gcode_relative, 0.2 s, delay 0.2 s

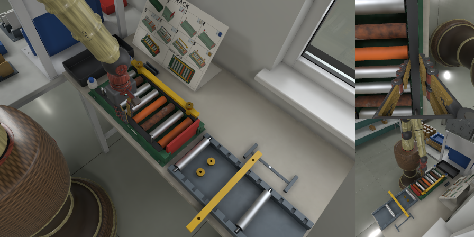R 423 -185 871, -1 0 -100, -98 17 0, 19. Camera 58 -618 1694, 48 27 -84, 57 -82 6

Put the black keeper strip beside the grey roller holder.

G91 G1 X0.2 Y0.1 Z3.2 A0.0 B0.0 C0.0 S10.0
